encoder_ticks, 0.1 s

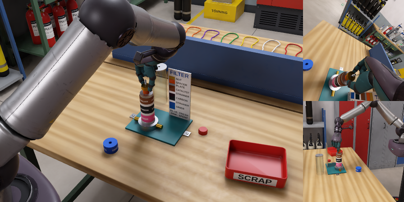R joints 21 51 36 77 11 52 -88, 608 111 178, 1 -1 -100, 12 99 -1, 12, tips 18 28 124, 15 64 125, 6 45 62, -10 43 56, -22 42 50. Torso joints 711. Base. Camera -23 -532 762, 58 57 -59, 68 -73 -5
2292,2623,2458,2922,2174,2644,1046,12,18,28,124,15,64,125,6,45,62,-10,43,56,-22,42,50,711,0,0,2048

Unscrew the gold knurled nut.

2217,2758,2499,2675,2041,3011,779,0,20,55,114,19,41,115,6,45,63,-11,42,56,-22,42,50,711,0,0,2048
